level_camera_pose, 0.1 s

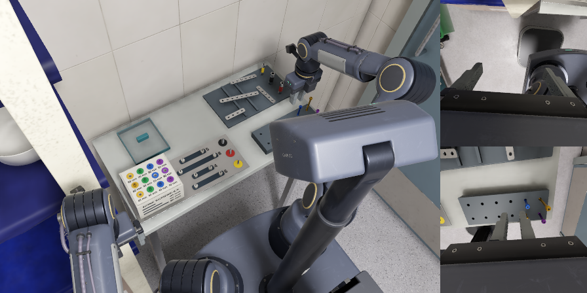R 286 953 808, 0 100 0, 84 0 54, 20. L -194 820 252, 0 100 0, 86 0 52, 110. Base. Camera 1944, 3 84 54, 100 -4 0
R572738452500600500584500554020 L452705313500600500586500552110 B500500500

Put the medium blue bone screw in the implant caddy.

R578740455500600500584500554020
